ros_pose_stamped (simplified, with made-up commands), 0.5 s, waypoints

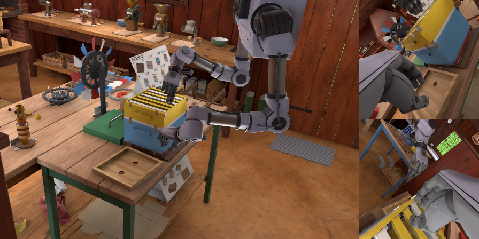R 364 -127 296, 20 21 -96, 8 97 23, 24, tips 15 27 124, 22 66 125, 5 66 125, -11 40 66, -27 37 59. L 373 157 201, 29 -18 -94, -40 87 -29, 24, tips 15 -27 125, 22 -67 126, 5 -66 125, -11 -40 66, -27 -38 60. Base. Camera 422 1370 962, -7 -89 -46, -100 4 8
right_pose: {position: {x: 0.3638, y: -0.1274, z: 0.2964}, orientation: {x: 0.051, y: 0.988, z: 0.110, w: 0.098}}
right_gripper: {position: 0.0238}
right_thumb: {thumb_x: 0.0149, thumb_y: 0.0274, thumb_z: 0.1240}
right_index: {index_x: 0.0222, index_y: 0.0662, index_z: 0.1254}
right_middle: {middle_x: 0.0050, middle_y: 0.0663, middle_z: 0.1253}
right_ring: {ring_x: -0.0113, ring_y: 0.0403, ring_z: 0.0659}
right_little: {little_x: -0.0270, little_y: 0.0374, little_z: 0.0590}
left_pose: {position: {x: 0.3734, y: 0.1565, z: 0.2014}, orientation: {x: -0.223, y: 0.959, z: -0.120, w: 0.124}}
left_gripper: {position: 0.0245}
left_thumb: {thumb_x: 0.0145, thumb_y: -0.0269, thumb_z: 0.1248}
left_index: {index_x: 0.0222, index_y: -0.0668, index_z: 0.1255}
left_middle: {middle_x: 0.0050, middle_y: -0.0660, middle_z: 0.1254}
left_ring: {ring_x: -0.0113, ring_y: -0.0404, ring_z: 0.0656}
left_little: {little_x: -0.0271, little_y: -0.0378, little_z: 0.0598}
base: {forward: 0.0000, left: 0.0000, turn_left: 0.000}

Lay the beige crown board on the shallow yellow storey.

right_pose: {position: {x: 0.3529, y: -0.1269, z: 0.2957}, orientation: {x: 0.029, y: 0.987, z: 0.122, w: 0.105}}
right_thumb: {thumb_x: 0.0150, thumb_y: 0.0274, thumb_z: 0.1239}
right_index: {index_x: 0.0220, index_y: 0.0663, index_z: 0.1253}
right_middle: {middle_x: 0.0050, middle_y: 0.0664, middle_z: 0.1253}
right_ring: {ring_x: -0.0114, ring_y: 0.0404, ring_z: 0.0654}
right_little: {little_x: -0.0273, little_y: 0.0374, little_z: 0.0591}
left_pose: {position: {x: 0.3530, y: 0.1045, z: 0.0712}, orientation: {x: -0.111, y: 0.970, z: -0.144, w: 0.161}}
left_thumb: {thumb_x: 0.0146, thumb_y: -0.0269, thumb_z: 0.1247}
left_index: {index_x: 0.0226, index_y: -0.0663, index_z: 0.1256}
left_middle: {middle_x: 0.0050, middle_y: -0.0661, middle_z: 0.1254}
left_ring: {ring_x: -0.0114, ring_y: -0.0404, ring_z: 0.0657}
left_little: {little_x: -0.0271, little_y: -0.0378, little_z: 0.0599}
base: {forward: -0.0001, left: -0.0003, turn_left: 0.000}
